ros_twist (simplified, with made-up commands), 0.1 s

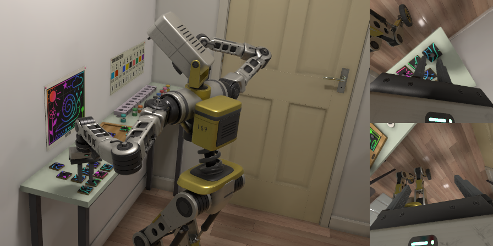R 269 -300 256, 0 0 -100, 0 -100 0, 110. L 193 420 56, 0 0 -100, 45 89 0, 26. Base. Camera -942 1292 904, 57 -72 -39, -76 -65 9

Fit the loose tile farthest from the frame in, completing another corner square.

right_twist: {linear: {x: 0.000, y: 0.000, z: 0.000}, angular: {x: 0.00, y: 0.00, z: 0.00}}
right_gripper: {position: 0.110}
left_twist: {linear: {x: -0.008, y: 0.002, z: -0.037}, angular: {x: -0.04, y: -0.02, z: 0.06}}
left_gripper: {position: 0.026}
cmd_vel: {linear: {x: 0.000, y: 0.000}, angular: {z: 0.00}}
